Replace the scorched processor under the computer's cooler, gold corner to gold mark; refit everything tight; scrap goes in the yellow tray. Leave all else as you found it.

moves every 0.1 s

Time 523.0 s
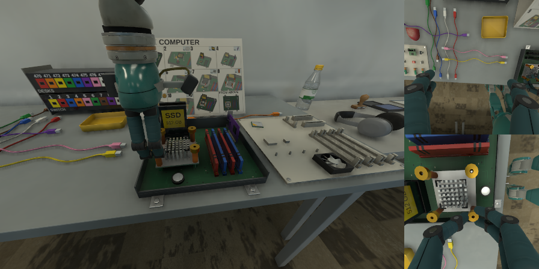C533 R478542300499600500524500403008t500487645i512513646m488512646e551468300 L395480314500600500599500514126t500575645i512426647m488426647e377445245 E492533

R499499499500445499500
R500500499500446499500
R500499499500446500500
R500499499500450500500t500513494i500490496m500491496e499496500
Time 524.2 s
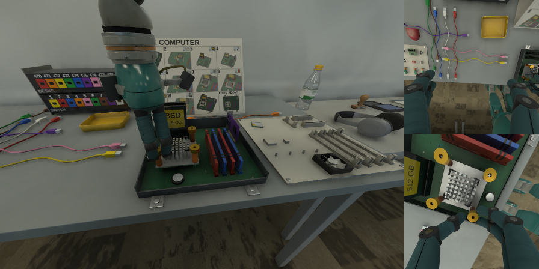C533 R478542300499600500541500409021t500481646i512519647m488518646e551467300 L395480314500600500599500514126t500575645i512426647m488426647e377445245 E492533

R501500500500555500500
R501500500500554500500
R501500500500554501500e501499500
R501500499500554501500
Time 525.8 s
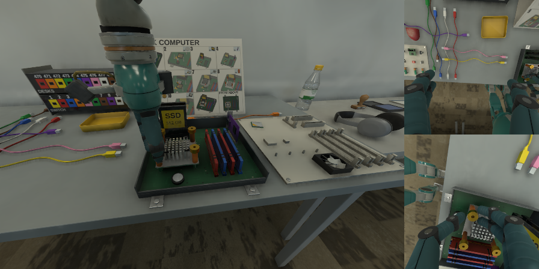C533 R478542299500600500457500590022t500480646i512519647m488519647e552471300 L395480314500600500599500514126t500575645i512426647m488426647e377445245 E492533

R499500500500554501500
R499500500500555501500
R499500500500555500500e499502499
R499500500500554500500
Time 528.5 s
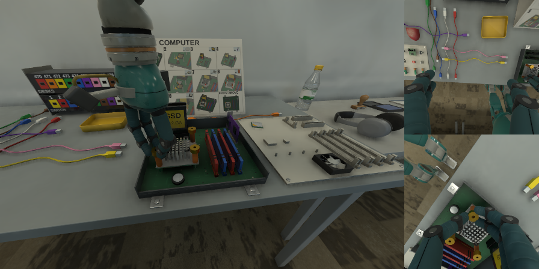C533 R479542299500600500417500556008t500488645i512512646m488512646e552471300 L395480314500600500599500514126t500575645i512426647m488426647e377445245 E492533

R500499501500446500500e499495501
R500499501500446499500
R499499501500446499500
R499499501500445499500
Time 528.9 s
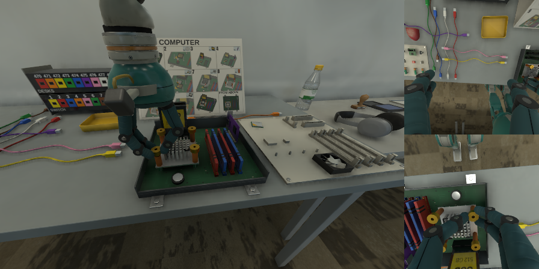C533 R479542300500600500402500479008t500488645i512512646m488512646e552469300 L395480314500600500599500514126t500575645i512426647m488426647e377445245 E492533

R499499501500445500500e499496500
R499499500500445500500
R499499500500446499500
R499499500500446499500
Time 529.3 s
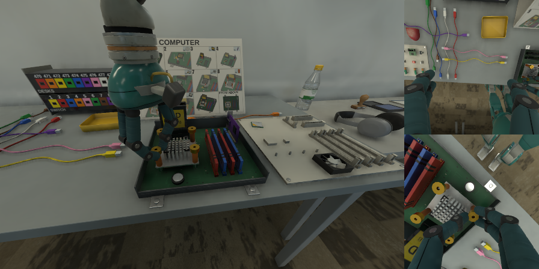C533 R478542300500600500447500415008t500488645i512512646m488512646e552468300 L395480314500600500599500514126t500575645i512426647m488426647e377445245 E492533

R499499500500446499500
R499499500500445500500e498496500
R499499499500446500500
R499499499500446499500
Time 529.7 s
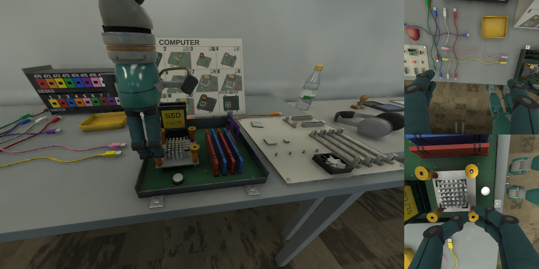C533 R478542300500600500515500401008t500488645i512512646m488512646e551468300 L395480314500600500599500514126t500575645i512426647m488426647e377445245 E492533

R499499499500445499500
R500499499500445500500e499497500
R500499499500446500500
R500499499500450500500t500513494i500490496m500490496
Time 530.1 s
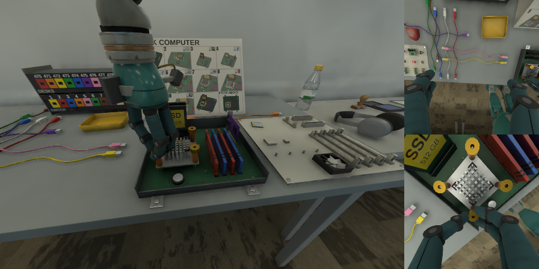C533 R478542300500600500587500450008t500488645i512512646m488512646e551467300 L395480314500600500599500514126t500575645i512426647m488426647e377445245 E492533

R500500499500468500500t500505498i500497499m500497499
R501499500500491500500t500499500i500501500m500501500
R501499500500520500500t500498500i500502500m500502500
R501500501500542500500t500497500i500503500m500503500e500498500
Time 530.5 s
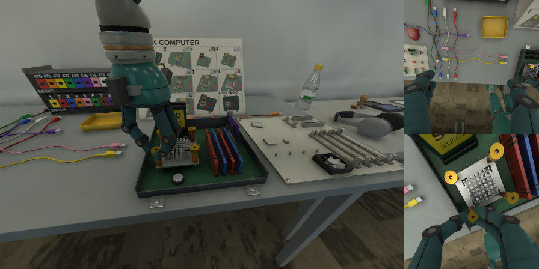C533 R478541300500600499593500464012t500485646i512514647m488514647e551468300 L395480314500600500599500514126t500575645i512426647m488426647e377445245 E492533

R501500501501552500500t500497500i500504500m500504500
R501500501501555500500t500496499i500505500m500504500
R501500500500554501500i500503500
R500500500500554501500i500501500e501500500
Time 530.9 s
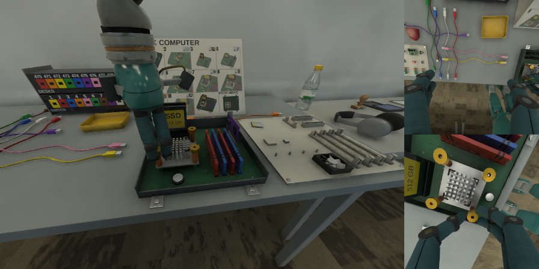C533 R478542300500600500541500409021t500481645i512519647m488518647e551468300 L395480314500600500599500514126t500575645i512426647m488426647e377445245 E492533

R501500501500555501500
R501500500500554500500
R501500500500554500500
R500500499500554501500e500500501
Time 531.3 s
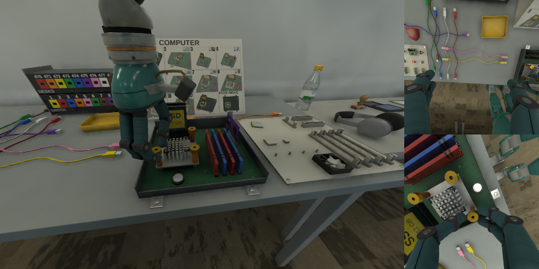C533 R478542300500600500472500404022t500480645i512519647m488518647e552469300 L395480314500600500599500514126t500575645i512426647m488426647e377445245 E492533

R501500499500554501500
R501500499500554501500
R500499499500555501500
R500500499500554500500e500500499
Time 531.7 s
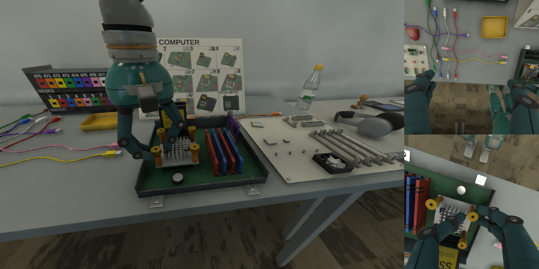C533 R479541300500600500407500462022t500480645i512519647m488518647e552469300 L395480314500600500599500514126t500575645i512426647m488426647e377445245 E492533

R500500499500554500500
R500500499500554501500
R500501499500555501500e501502500
R500500500500554501500
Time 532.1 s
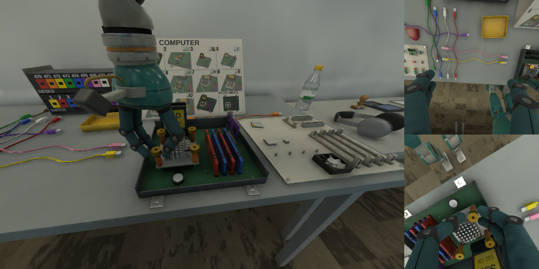C533 R479542299500600500405500531022t500480645i512519647m488518647e552470300 L395481314500600500599500514126t500575645i512426647m488426647e377445245 E492533

R499499500500554500500
R499500499500554500500
R499500499500554501500e500501500
R500500499500555501500
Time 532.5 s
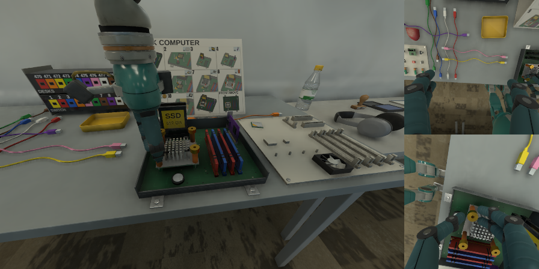C533 R478542299500600500465500594022t500480645i512519647m488518647e552471300 L395480314500600500599500514126t500575645i512426647m488426647e377445245 E492533

R500500500500555501500
R499500500500554500500
R499500500500554500500e498502500
R498500501500554501500
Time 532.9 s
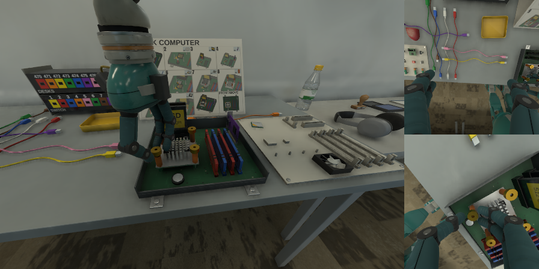C533 R478541299501600500544500590022t500480645i512519647m488518647e552472299 L395480314500600500599500514126t500575645i512426647m488426647e377445245 E492533

R499500501500554501500
R500500501500550500500t500503501i500496500m500495500e500502500
R500500500500532500500t500504501i500495500
R499500500500512500500t500504500i500495500m500495500
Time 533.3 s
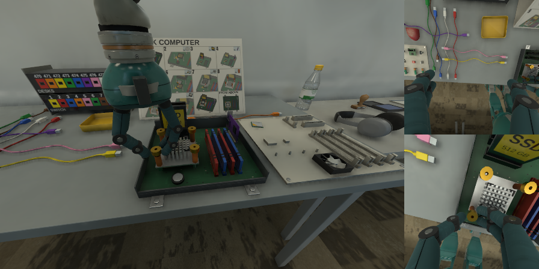C533 R478541299500600500590500543017t500482646i512516647m488515647e552473299 L395480314500600500599500514126t500575645i512426647m488426647e377445245 E492533

Rt500506500i500495500m500494500
Rt500506500i500495500m500494500
Rt500501499i500499499m500498499
Rt500506496i500494497m500494497
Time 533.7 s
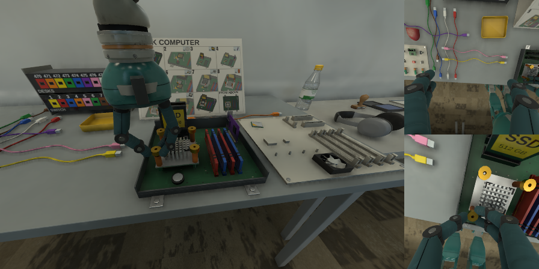C533 R478541299500600500591500541011t500485646i512513647m488513647e552473299 L395480314500600500599500514126t500575645i512426647m488426647e377445245 E492533

Rt500513494i500490496m500489495
Rt500517492i500487494m500486494
R500499500500497500500i500488495
R500499500500478500500i500488495
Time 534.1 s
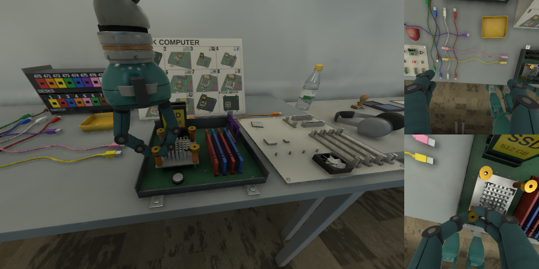C533 R478541299500600499588500547008t500487645i512512646m488511646e552473299 L395480314500600500599500514126t500575645i512426647m488426647e377445245 E492533

R501499499500458500500
R501499499500448500500
R501499499500446500500e500493500
R501499500500446500500
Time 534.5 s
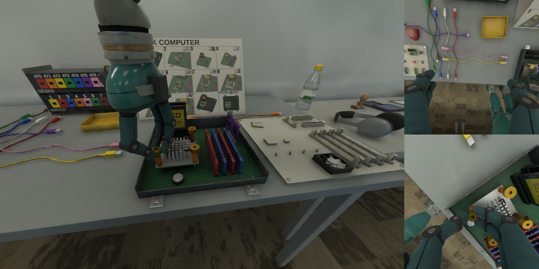C533 R478542299500600500532500595008t500487645i512512646m488511646e552472299 L395480314500600500599500514126t500575645i512426647m488426647e377445245 E492533

R501499500500446500500
R501500500500446499500
R501499500500445499500
R501499500500446499500e500494501
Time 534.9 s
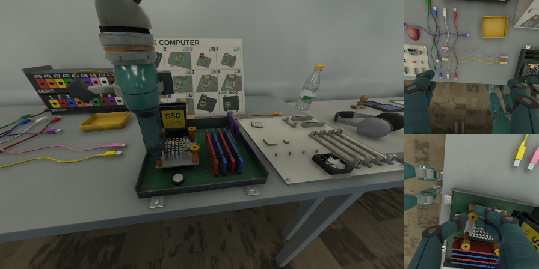C533 R478542299500600500463500593008t500487645i512512646m488511646e552471299 L395480314500600500599500514126t500575645i512426647m488426647e377445245 E492533

R501499501500446500500
R501499501500446500500
R501499501500446499500
R500499501500445499500e499495500
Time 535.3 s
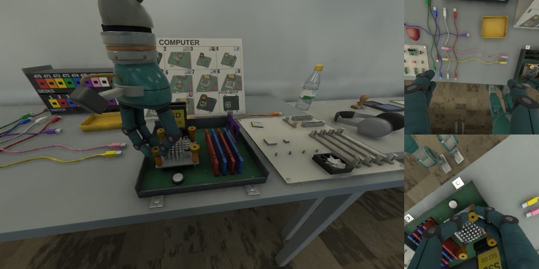C533 R479541299500600500404500529008t500487645i512512646m488511646e552470300 L395480314500600500599500514126t500575645i512426647m488426647e377445245 E492533

R500499501500445499500
R500499501500446500500
R500499501500446499500
R500499501500446499500
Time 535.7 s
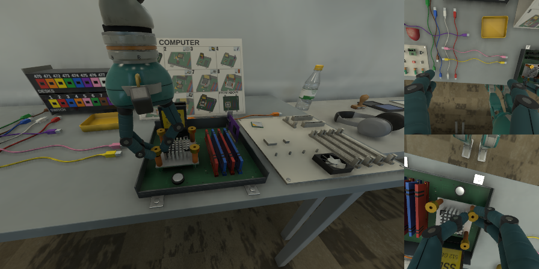C533 R479541300500600500413500451008t500487645i512512646m488511646e552469300 L395480314500600500599500514126t500575645i512426647m488426647e377445245 E492533

R500499501500446499500e499495500
R500499501500446499500
R499499500500446499500
R499499500500446500500
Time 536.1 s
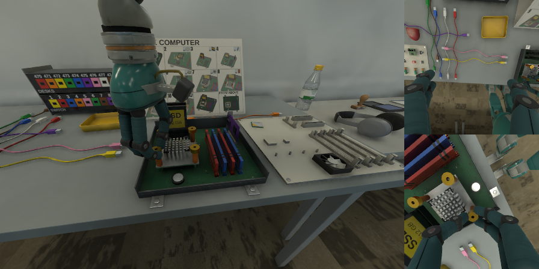C533 R478541300500600500475500403008t500487645i512512646m488511646e552468300 L395480314500600500599500514126t500575645i512426647m488426647e377445245 E492533

R499499500500446500500e499497500
R499499500500446499500
R499499500500445499500
R499499500500445500500
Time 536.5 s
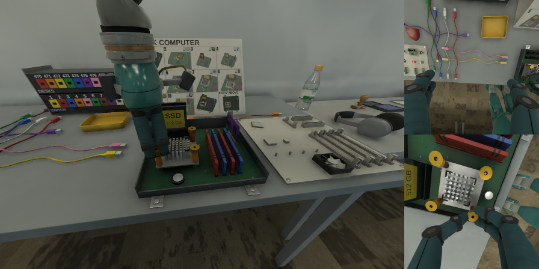C533 R478542300500600500543500410008t500487645i512512646m488511646e551468300 L395480314500600500599500514126t500575645i512426647m488426647e377445245 E492533

R499499499500445500500e499497500
R500499499500446500500
R500499499500450499500t500512495i500491497m500490496
R500499500500467500500t500504499i500497499m500497499
